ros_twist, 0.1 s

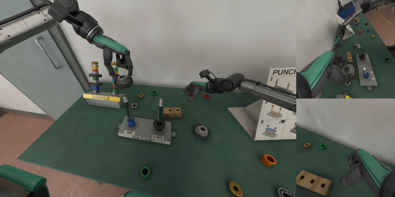R 607 -78 71, -9 47 -88, 98 19 0, 40, tips 15 9 125, 15 84 126, 7 43 74, -10 40 65, -22 39 59. L 451 192 264, -19 -8 -98, -38 93 0, 19, tips 15 -23 124, 16 -69 125, 7 -45 63, -10 -43 56, -22 -42 51. Base. Head 13 33. Camera 159 20 445, 71 19 -67, 23 -97 -4

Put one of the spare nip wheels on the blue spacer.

right_twist: {linear: {x: 0.217, y: -0.093, z: -0.026}, angular: {x: 0.05, y: -0.01, z: -0.28}}
right_gripper: {position: 0.040}
right_thumb: {thumb_x: 0.000, thumb_y: 0.000, thumb_z: 0.000}
right_index: {index_x: 0.000, index_y: 0.000, index_z: 0.000}
right_middle: {middle_x: 0.000, middle_y: 0.000, middle_z: 0.000}
right_ring: {ring_x: 0.000, ring_y: 0.000, ring_z: 0.000}
right_little: {little_x: 0.000, little_y: 0.000, little_z: 0.000}
left_twist: {linear: {x: 0.000, y: 0.000, z: 0.000}, angular: {x: 0.00, y: 0.00, z: 0.00}}
left_gripper: {position: 0.004}
left_thumb: {thumb_x: 0.000, thumb_y: 0.000, thumb_z: 0.000}
left_index: {index_x: 0.000, index_y: 0.000, index_z: 0.000}
left_middle: {middle_x: 0.000, middle_y: 0.000, middle_z: 0.000}
left_ring: {ring_x: 0.000, ring_y: 0.000, ring_z: 0.000}
left_little: {little_x: 0.000, little_y: 0.000, little_z: 0.000}
cmd_vel: {linear: {x: 0.000, y: 0.000}, angular: {z: 0.00}}
head: {pan: 0.00, tilt: 0.00}
